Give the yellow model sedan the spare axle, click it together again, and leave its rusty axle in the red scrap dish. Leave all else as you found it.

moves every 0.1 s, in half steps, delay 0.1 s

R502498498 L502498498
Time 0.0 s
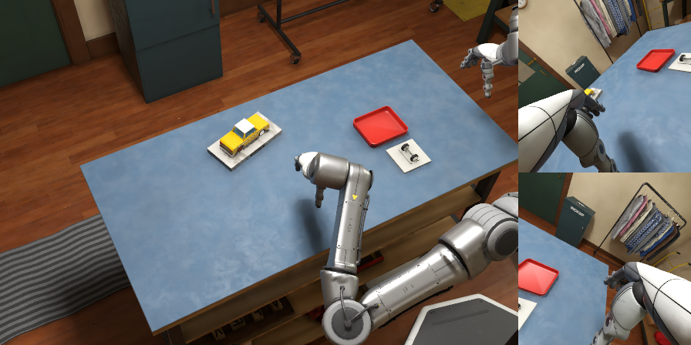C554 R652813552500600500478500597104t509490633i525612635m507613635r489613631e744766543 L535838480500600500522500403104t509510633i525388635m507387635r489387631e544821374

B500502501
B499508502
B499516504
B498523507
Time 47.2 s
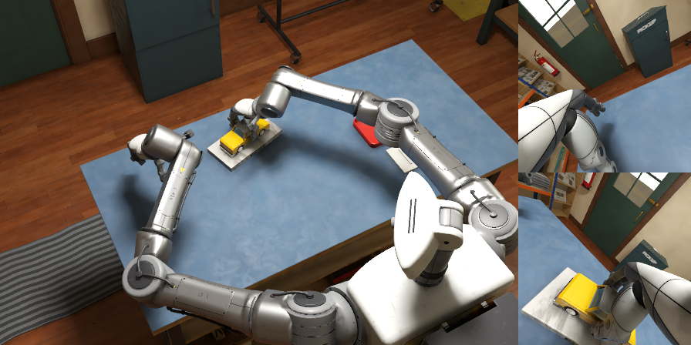C554 R487862548500600500432500574052t513515634i526583636m507583635r489547560e588804504 L422846505500600500568500427104t509510633i525387635m507388635r490457571e436819400

R504520498t505545486
R504526498t505545486
R504530498t505545486
R504534498t505545486
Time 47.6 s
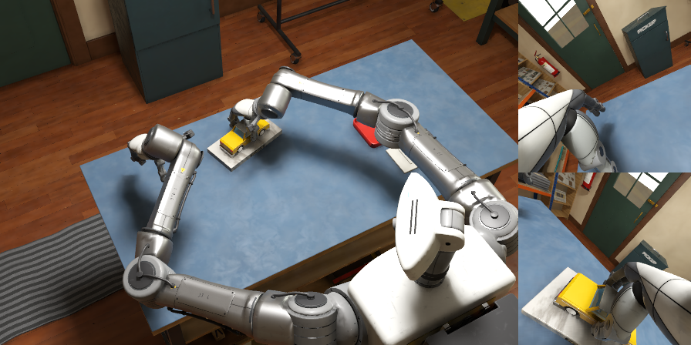C554 R487863548499600501432499574052t513515634i526583635m507583635r489547560e588805503 L423846505500600501569501427104t509510633i525387635m507388635r490457571e436819400

Rt505545486
R504530498t505545486
R504520498t505545486
R504508498t505546487
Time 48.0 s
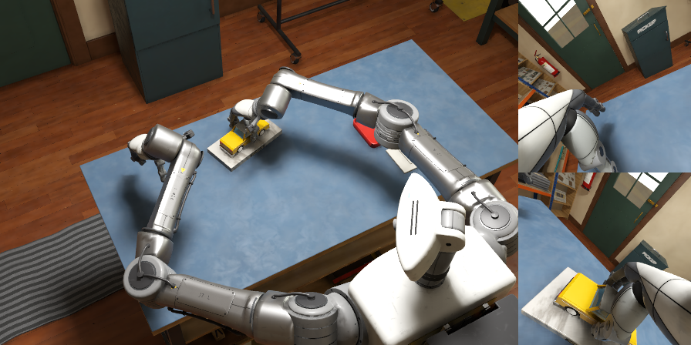C554 R487863548499600501432499574052t513514633i526582635m507583635r489547560e587805503 L423846505500600500568501427104t509510633i525387635m507388635r490457571e436819400

R504498498t505546487
R506490499t505546486
R506488497t505546486
Rt505546486
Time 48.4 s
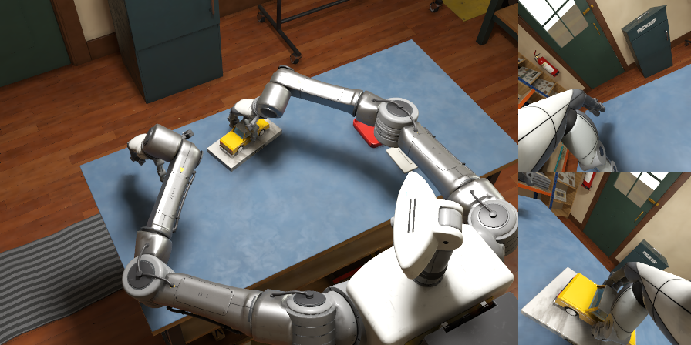C554 R487862548500600500432500574052t513514634i526582636m507583635r489547560e588804504 L422846505500600500569500427104t509510633i525387635m507388635r490457571e436819400

Rt505546486
Rt505546486
Rt505545487
Rt505545487
R504490498t503535492i498482496m500483495
R504492498t501512499i499494499m500494499
R504494498t500499500i500501500m499500500
R504496498m500501500
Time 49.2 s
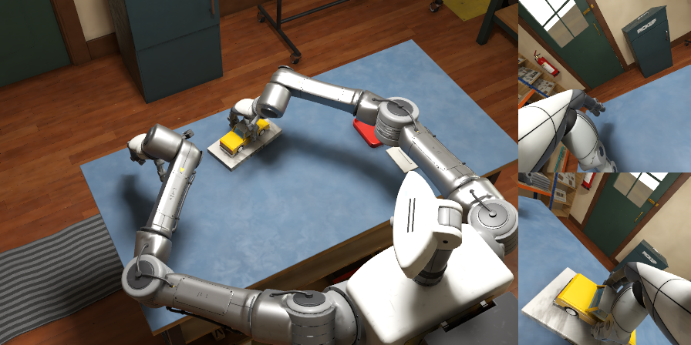C554 R487862548500600500432500574056t512512634i526584636m507585636r489547560e588804504 L422846505500600500569500427104t509510633i525387635m507388635r490457571e436819399

R504498498i500501500
Rt500500499m500501500
R504496496t500498500i500503500m500502500
R504478496t499495500i500506500m500507500r500499503e496502498
R502458498t499494500i500510499m500510499r500499506
